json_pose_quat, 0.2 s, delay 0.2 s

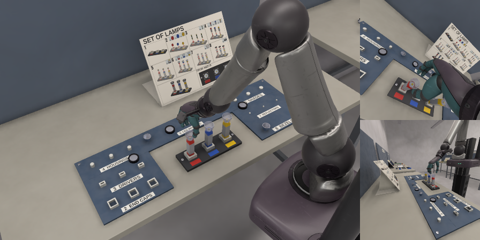R 487 51 152, 1 2 -100, 98 -18 1, 48, tips 15 15 124, 23 78 126, 6 78 125, -10 40 66, -22 39 59. Camera -89 574 962, 55 -46 -70, -67 -75 -3
{"arm": {"position": [0.487, 0.051, 0.152], "rotation": [0.004, -0.767, -0.642, -0.012], "gripper": 0.048, "thumb": [0.015, 0.015, 0.124], "index": [0.023, 0.078, 0.126], "middle": [0.006, 0.078, 0.125], "ring": [-0.010, 0.040, 0.066], "little": [-0.022, 0.039, 0.059]}}

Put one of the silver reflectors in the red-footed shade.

{"arm": {"position": [0.566, 0.081, 0.150], "rotation": [0.003, -0.766, -0.642, -0.008], "gripper": 0.033, "thumb": [0.015, 0.020, 0.124], "index": [0.023, 0.076, 0.125], "middle": [0.006, 0.076, 0.125], "little": [-0.021, 0.039, 0.060]}}
